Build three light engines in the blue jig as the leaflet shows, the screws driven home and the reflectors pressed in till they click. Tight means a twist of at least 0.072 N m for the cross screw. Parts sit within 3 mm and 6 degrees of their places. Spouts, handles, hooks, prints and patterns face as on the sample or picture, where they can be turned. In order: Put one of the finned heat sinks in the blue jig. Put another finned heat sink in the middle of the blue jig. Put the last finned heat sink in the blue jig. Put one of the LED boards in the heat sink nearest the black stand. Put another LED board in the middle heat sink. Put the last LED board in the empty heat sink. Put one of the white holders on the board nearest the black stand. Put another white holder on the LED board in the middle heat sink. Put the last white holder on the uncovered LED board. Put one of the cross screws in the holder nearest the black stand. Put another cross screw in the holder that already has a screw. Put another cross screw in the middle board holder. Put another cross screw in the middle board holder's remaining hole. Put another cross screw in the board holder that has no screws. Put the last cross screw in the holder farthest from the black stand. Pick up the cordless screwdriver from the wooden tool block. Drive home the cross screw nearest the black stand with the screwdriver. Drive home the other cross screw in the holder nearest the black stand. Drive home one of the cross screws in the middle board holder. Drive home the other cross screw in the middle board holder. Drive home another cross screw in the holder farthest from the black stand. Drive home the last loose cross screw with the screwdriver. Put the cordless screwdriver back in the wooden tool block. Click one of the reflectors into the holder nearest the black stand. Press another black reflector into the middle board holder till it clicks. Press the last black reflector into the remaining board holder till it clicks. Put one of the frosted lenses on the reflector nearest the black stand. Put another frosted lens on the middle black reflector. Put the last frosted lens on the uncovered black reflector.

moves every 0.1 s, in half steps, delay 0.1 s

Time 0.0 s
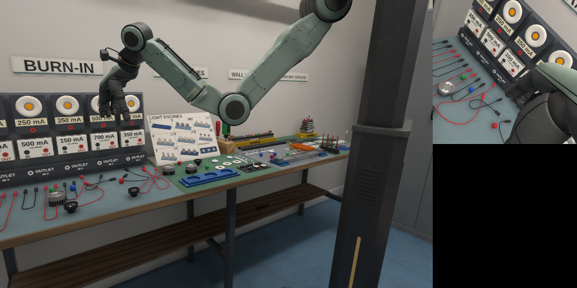C514 R415529450500600500422500563115t519487648i527625649m505626650r484626645e511521442

hold
R505504513500502500500
R512514531500506500500
R521528550500508500500
R526542566500510500500
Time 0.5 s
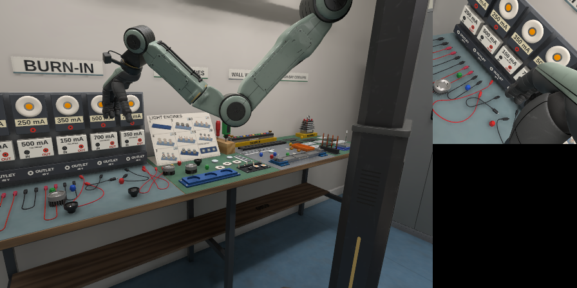C514 R417531454500600500424500565115t519487648i527625649m505626650r484626645e512522444

R529554571500514500500
R527556567500514500500
R521546556501512501500
R517534543501508501500
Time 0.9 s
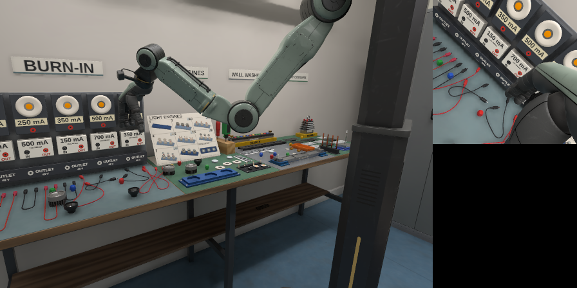C514 R423542469500600500430500572115t519487648i527625649m505626650r484626645e520528450

R512520525
R505508510500502500500
hold
hold
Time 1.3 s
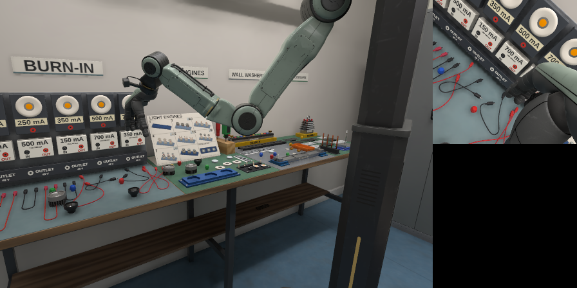C514 R425546474500600500433500574115t519487648i527625649m505626650r484626645e524531452

hold
hold
Ri501500500m501500500r500488501
Ri502500500m502500500r500451492
Ri503500500m502500500r501431465
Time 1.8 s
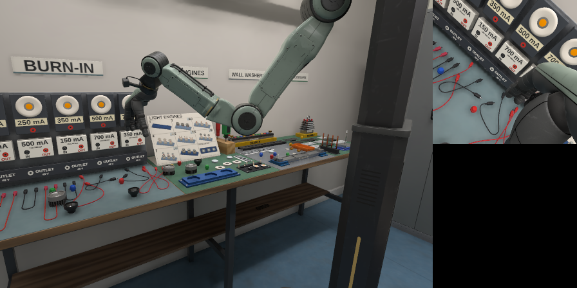C514 R425546474500600500433500574115t519487648i528625649m505626650r484623646e524531452

Rm502500500r503443438
Rr501475447
hold
Rr501500492
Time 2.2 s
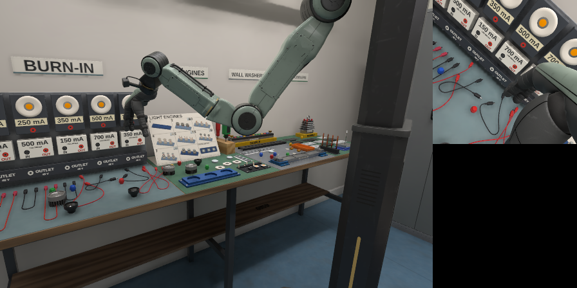C514 R425546474500600500433500574115t519487647i530625649m508626650r486548588e524531452

Ri500499500r501500498
Rt500504501i500494501m500496500
R500498500t500507501i500491501m500493500
Rt500509501i500489500m500490500
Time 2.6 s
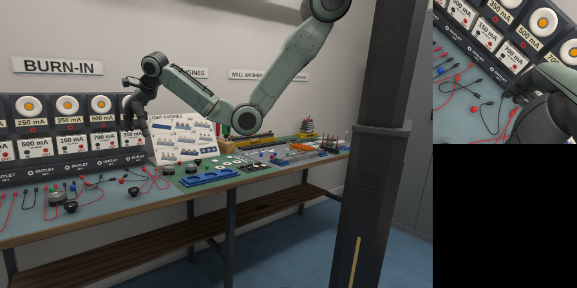C514 R425546474500600500433500574113t520490648i530620650m508623650r487548580e524531452

Rt500510500i500490500m500490500
Rt500510500i500490500m500490500
Rt500510500i500490500m500490500
Rt500510500i500496500m500489500
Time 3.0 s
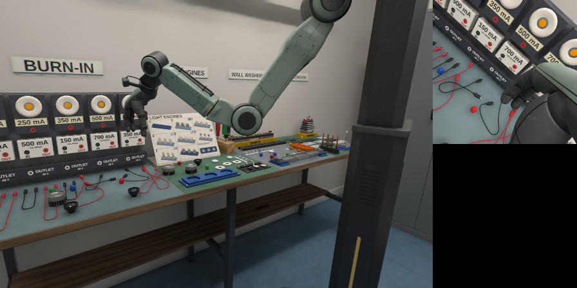C514 R425546474500600500433500574086t520503649i530606650m508610650r487548580e523531452

Rt500505500i500496500m500495500
Rt500504500i500497500m500495500
Rt499500500i501500500m500499500
Rt500510500i500496500m500494500r500500498
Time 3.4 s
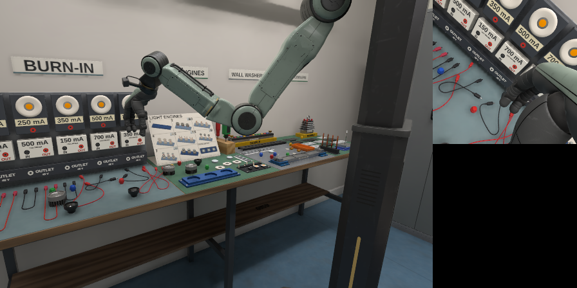C514 R425546474500600500433500574072t520510649i530601650m508601650r487548580e523531452

Rt500501500i500499500m500499500r500501500
Rt500503500i500498500m500498500
Rt500498500i500501500m500501500r500500501
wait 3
B500500504
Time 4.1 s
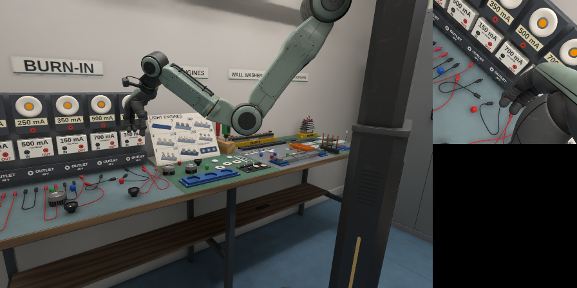C514 R425546474500600500433500574067t519513649i531600650m508599650r487548580e523531452

B500500510
B500500518
B500500524
R500500497 B500500530
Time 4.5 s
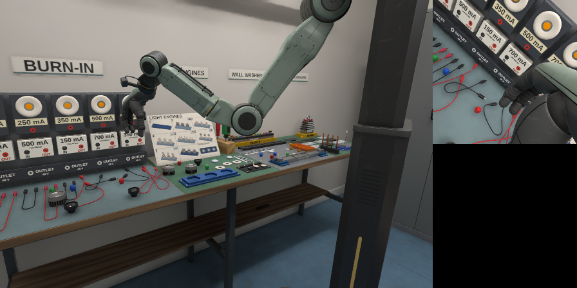C514 R424546469500600500431500572067t519513649i531600650m508599650r487548580e523531450

R500500497 B500500536
B500500542
B500500547
R500500497 B500500552
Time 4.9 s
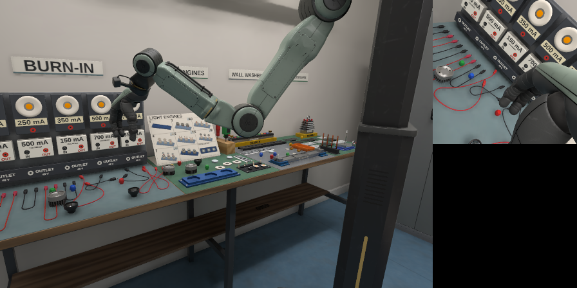C514 R421546450500600500423500564067t519513649i531600650m508599650r487548580e522531442

B500500556
B500500560
B500500562
B500500565
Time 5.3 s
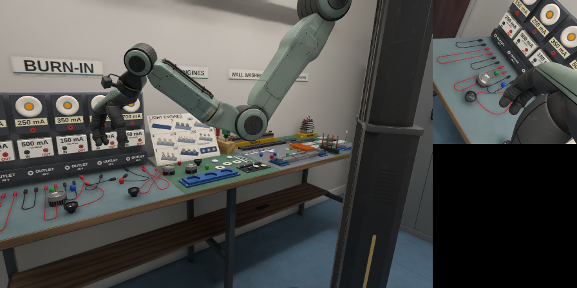C514 R422546421500600500414500550067t519513649i531600650m508599650r487548580e522531430

B500500567
B500500568
B500500568
B500500568
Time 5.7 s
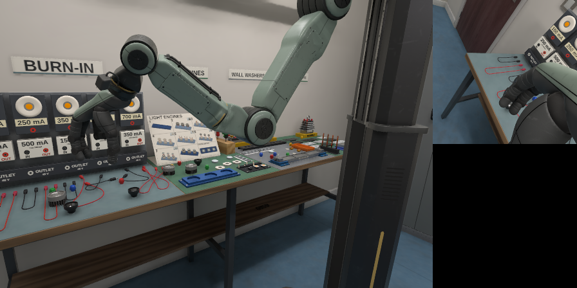C514 R428546386500600500405500532067t519513649i531600650m508599650r487548580e525531416

B500500567
B500500565
B500500563
B500500560
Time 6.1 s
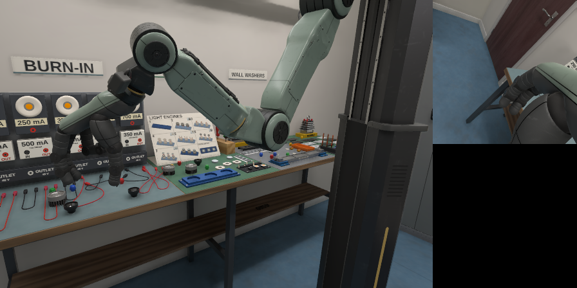C514 R442546354500600500401500512067t519513649i531600650m508599650r487548580e531531402

B500500556
B500500553
B500500548
B500500543
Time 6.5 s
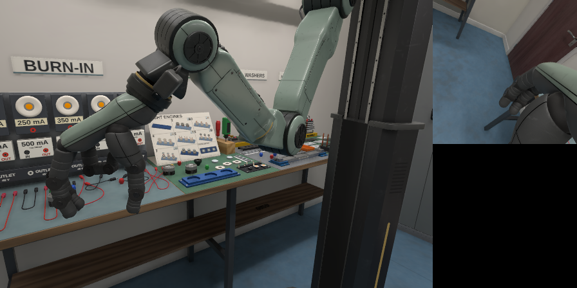C514 R459546328500600500400500494067t519513649i531600650m508599650r487548580e538531392

B500500537
B500500531
R498498502 B500500524
B500500518
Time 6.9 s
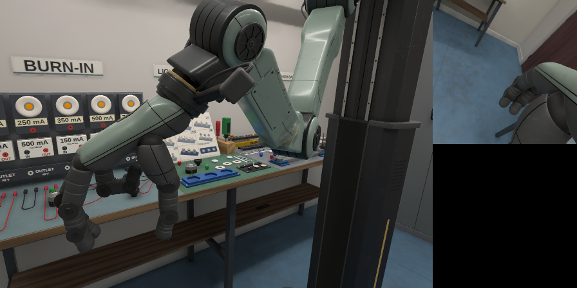C514 R473546314500600500402500482067t519513649i531600650m508599650r487548580e544531386

R497500503 B500500511
B500500505
B506500501
B516500500
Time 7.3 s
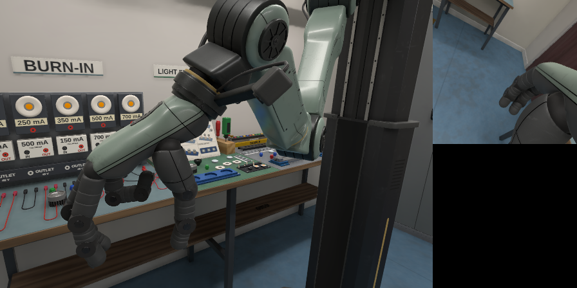C514 R477546309500600500402500479067t519513649i531600650m508599650r487548580e546531384

B528500499
B539500499
B548500499
B553500499
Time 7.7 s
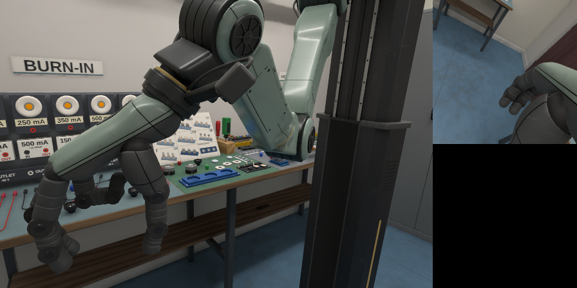C514 R467545306499600499402499479067t519513649i531600650m508599650r487548580e536531380

B555500498
B554500499
B550500499
B544500499
